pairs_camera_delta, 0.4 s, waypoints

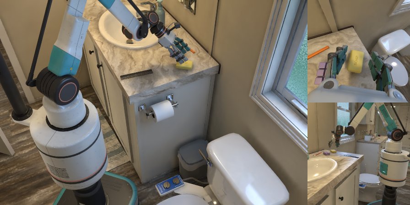R 154 -245 1637, 70 59 41, -22 71 -66, 73. Camera 1604, -3 -69 -72

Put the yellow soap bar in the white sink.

position x=+5 y=+30 z=+30 rotation rx=-0.6 ry=+0.5 rz=+0.4
